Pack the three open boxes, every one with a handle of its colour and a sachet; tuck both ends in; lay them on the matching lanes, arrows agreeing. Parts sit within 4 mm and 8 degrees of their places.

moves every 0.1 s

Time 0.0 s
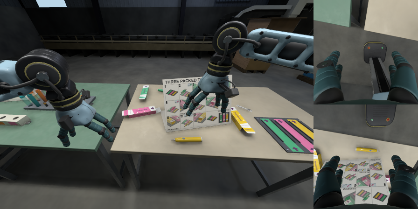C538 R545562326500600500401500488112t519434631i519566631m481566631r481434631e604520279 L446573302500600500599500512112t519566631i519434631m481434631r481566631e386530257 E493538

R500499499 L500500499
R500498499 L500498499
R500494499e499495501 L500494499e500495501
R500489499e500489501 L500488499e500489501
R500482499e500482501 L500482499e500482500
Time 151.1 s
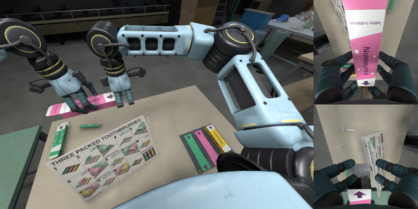C550 R470578322499600500533500406046t519468616i519531616m481531617r481469616e546529320 L439574314516599505468500595046t519531631i519469631m481470631r481532631e394514243 E480550

R517473499494500518500t500482518
R521476498491500525500m500513510r500487510
R522482496489500532500t500495503
R522487495487500536500t500497501
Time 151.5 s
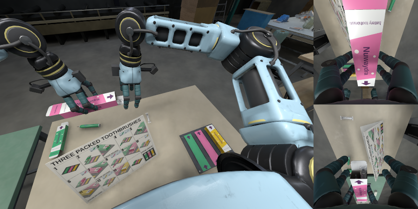C550 R475571321474596491534500406080t519453631i519548631m481549631r481452631e561531321 L438574314516599505468500595046t519531631i519469631m481470631r481532631e394514243 E480550

R520491494486500539500e575538490
R517494493486500540500e572539483
R512498490485500540500
R507502488485500540500
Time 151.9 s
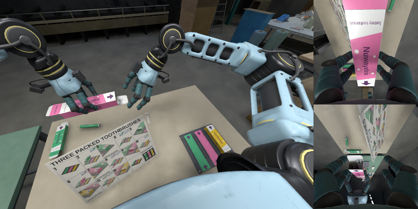C550 R478569318438575478534500406081t519451631i519549631m481549631r481451631e583543318 L438574314516599505468500595046t519531631i519469631m481470631r481532631e394514243 E480550

R503505487485500540500
R500506487485500540500
R499507487486500540500
R497508487487501538500
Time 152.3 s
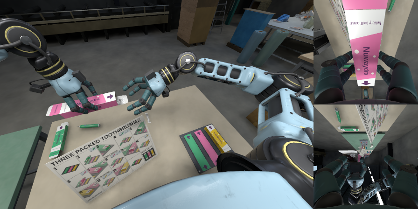C550 R478570314414540468535500406081t519451631i519549631m481549631r481451631e597555310 L438574314516599505468500595046t519531631i519469631m481470631r481532631e394514244 E480550

R493508488489502532500
R487507489491502525500
R481505489494502516500
R476504489
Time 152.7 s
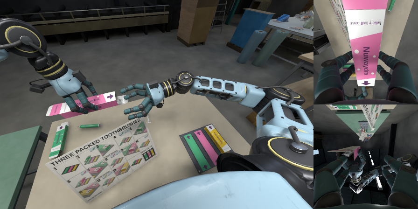C550 R474572311407514467533500406081t519451631i519549631m481549631r481451631e599566307 L438574314516599505468500595046t519531631i519469631m481470631r481532631e394514244 E480550

R472503488
R469502488
R469501488
R470500488500500500500
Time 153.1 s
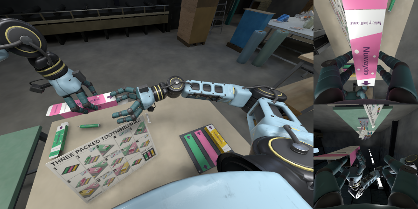C550 R465572308406512467533500406081t519451631i519549631m481549631r481451631e592569311 L438574314516599505468500595046t519531631i519469631m481470631r481532631e394514244 E480550

R474500489
R479500491
R486500493
R491499495
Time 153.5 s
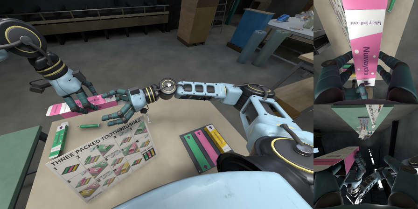C550 R458572306406512467533500406081t519451631i519549631m481549631r481451631e586569315 L438574314516599505468500595046t519531631i519469631m481470631r481532631e394514244 E480550

hold
hold
hold
hold
R512499503
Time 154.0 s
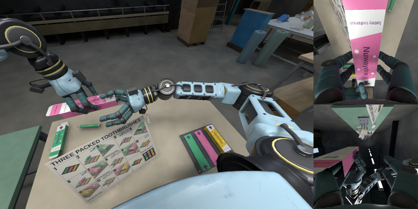C550 R457572305406512467533500406081t519451631i519549631m481549631r481451631e585568315 L438574314516599505468500595046t519531631i519469631m481470631r481532631e394514244 E480550

R523498507
R533498510
R538497510501500499500t500495500i500506500m500505500r500494500 L501499498500501500500
R544492506503504494500t500490500i500510500m500510500r500490500 L500498499501505500500
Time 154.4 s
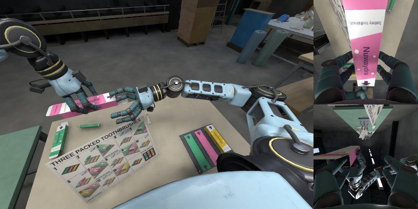C550 R467572308406512468533500405086t519449631i519551631m481551631r481449631e592568311 L438574314516599505469500595046t519531631i519469631m481470631r481532631e394514243 E480550

R549487500507508490500 L498497499502510500500
R543485495511508490500 L497497499503514499500
R533488490514505495500 L496496498504516499500
R517493487516499501500 L496496499504517499500
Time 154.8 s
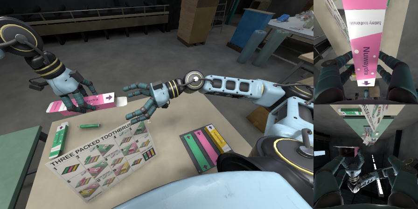C550 R479568308406523477526508404100t519441631i519558631m481558631r481442631e604559303 L437573315518598506482497598046t519531631i519469631m481470631r481532631e393515243 E480550

R505498487518494506500 L496496500504517499500
R497501487519490509500 L496496501504517499500
R493502488520488510500 L496496500504517499500
R492502487521488510500 L496496499504517499500
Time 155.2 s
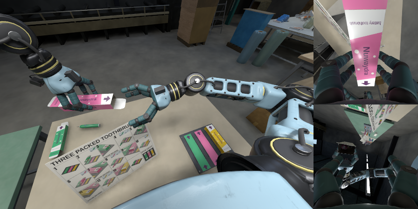C550 R479568304406520472533529410101t519441631i519558631m481558631r481442631e605560302 L436572315520598507500493600046t519531631i519469631m481470631r481532631e391517243 E480550

R492502487521488510500 L496496498504517499500
R492502486522488509500 L496496498504517499500
R492502487522488507500 L497495499504517499500
R492502488522488506500e486504512 L497496500504517499500
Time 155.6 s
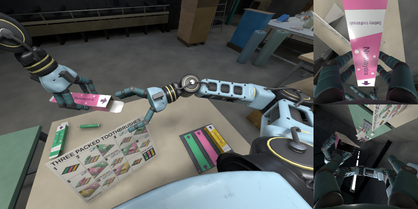C550 R476569300408519465540552424101t519441631i519558631m481558631r481442631e602564304 L435571315522597507518489598046t519531631i519469631m481470631r481532631e390519242 E480550

R492501488522488504500e487503512 L496496500504517499500
R492501488523488503500e485501513 L496496500504517499500
R492501488523488502500e485501513 L496495499504517499500
R492501487523487501500e482498515 L496496499504517499500
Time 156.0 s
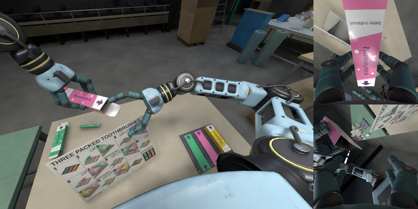C550 R474570297413525458546569444101t519441631i519558631m481558631r481442631e598565308 L434570315524597507535485592046t519531631i519469631m481470631r481532631e389520242 E480550

R492501488523487500500 L497496499504517499500
R492501488523487499500 L497496500504517499500e500501501
R492501488523487498500 L496495500504517499500e500501501
R492501487522488496500 L496495500504517499500
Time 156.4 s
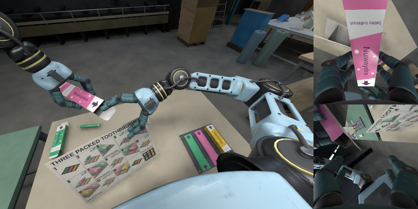C550 R471570294419536454553579469101t519441631i519558631m481559631r481442631e592563312 L433568316526596506551481584046t519531631i519469631m481470631r481532631e388521242 E480550

R492501487522488495500 L497495499504517499500t500491498i500515496m500514497
R491501487522488494500 L497496499504517499500
R491501487522487493500 L496496499504517500500
R492501488521486492500 L496496500504516500500
